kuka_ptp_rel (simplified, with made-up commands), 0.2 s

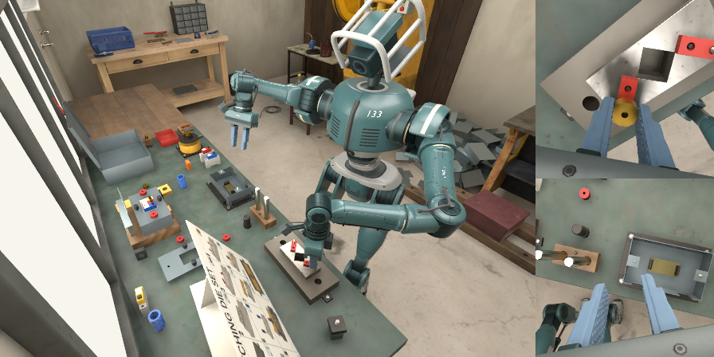R joints 109 78 -84 127 -84 92 41, 385 -301 252, 31 6 -95, 16 -99 -1, 34. L joints 76 27 -79 85 -102 95 -8, 507 118 74, -1 1 -100, -90 -43 0, 23. Torso joints 404. Base. Camera 982 382 788, -58 -54 -61, -66 75 -3

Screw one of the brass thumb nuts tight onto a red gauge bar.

L: PTP_REL {A1 0.97, A2 0.00, A3 -1.46, A4 -0.12, A5 0.84, A6 -0.67, A7 -23.33}
L: GRIP(0.0)
